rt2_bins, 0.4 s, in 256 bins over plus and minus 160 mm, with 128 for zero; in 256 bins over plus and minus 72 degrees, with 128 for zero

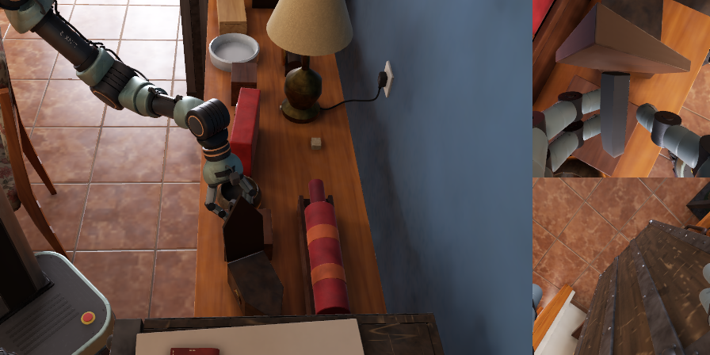R 657 -237 1162, 0 0 -100, 0 100 0, 126, tips 0 -75 146, 12 74 147, -12 74 147. L 617 368 1044, 42 -9 -90, -35 -93 -7, 23, tips 0 21 144, 12 -19 145, -12 -19 146. Camera 1179 -199 2073, -42 51 -75, 74 68 4

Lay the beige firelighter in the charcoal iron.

0 128 128 128 128 128 128 0 128 128 128 128 128 128 128 128 128 128 128 128 128 128 128 147 128 129 128 128 126 129 128 123 128
